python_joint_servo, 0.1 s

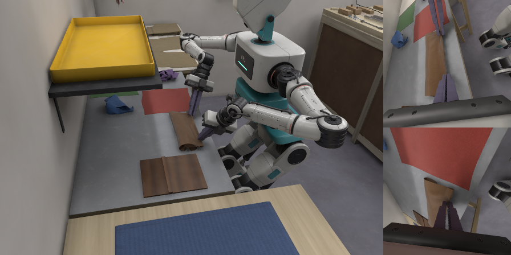R joints 81 37 -87 135 -124 67 7, 381 14 29, 37 50 -79, -91 2 -41, 7. L joints 72 87 -76 136 92 -50 -51, 383 205 29, 34 -51 -79, -91 2 -41, 2. Torso joints 210. Base. Camera 657 1172 756, -19 -80 -56, -97 22 1
right.servo_j([1.418, 0.650, -1.513, 2.361, -2.168, 1.167, 0.131])
right.gripper.move(0.007)
left.servo_j([1.250, 1.525, -1.335, 2.381, 1.601, -0.869, -0.894])
left.gripper.move(0.002)
torso.move(0.210)
base.move(0.000, 0.000, 0.000)

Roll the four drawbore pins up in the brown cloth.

right.servo_j([1.403, 0.652, -1.509, 2.354, -2.168, 1.166, 0.119])
right.gripper.move(0.006)
left.servo_j([1.244, 1.523, -1.340, 2.380, 1.588, -0.863, -0.890])
left.gripper.move(0.005)
torso.move(0.212)
